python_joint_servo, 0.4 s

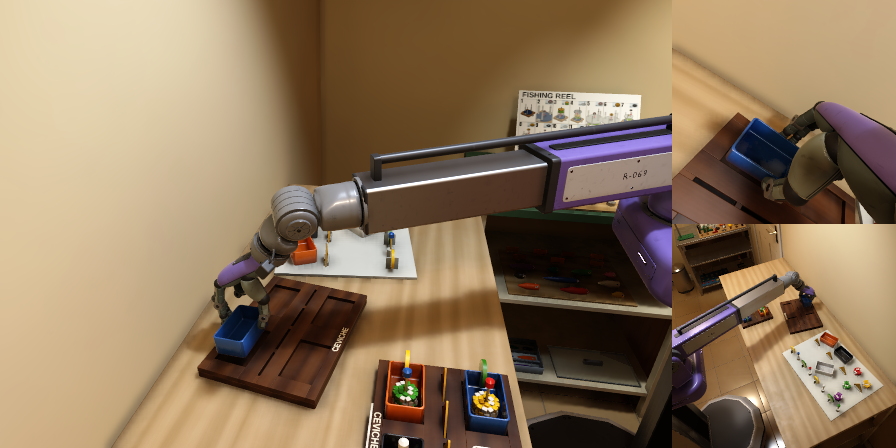R joints -26 86 277 -17 -58 37, 828 346 69, -8 5 -100, 99 -9 -8, 51, tips 15 13 122, 23 79 123, 6 79 123, -7 29 64, -17 31 56. Torso joints 687. Base. Camera 522 957 599, 20 -87 -46, -97 -23 1
arm.servo_j([-0.451, 1.507, 0.277, -0.294, -1.011, 0.645])
arm.gripper.move(0.051)
arm.move_thumb(0.015, 0.013, 0.122)
arm.move_index(0.023, 0.079, 0.123)
arm.move_middle(0.006, 0.079, 0.123)
arm.move_ring(-0.007, 0.029, 0.064)
arm.move_little(-0.017, 0.031, 0.056)
torso.move(0.687)
base.move(0.000, 0.000, 0.000)

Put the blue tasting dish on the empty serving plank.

arm.servo_j([-0.439, 1.492, 0.273, -0.259, -0.979, 0.669])
arm.gripper.move(0.036)
arm.move_thumb(0.016, 0.037, 0.117)
arm.move_index(0.023, 0.067, 0.122)
arm.move_middle(0.006, 0.065, 0.120)
arm.move_ring(-0.008, 0.029, 0.063)
arm.move_little(-0.016, 0.031, 0.058)
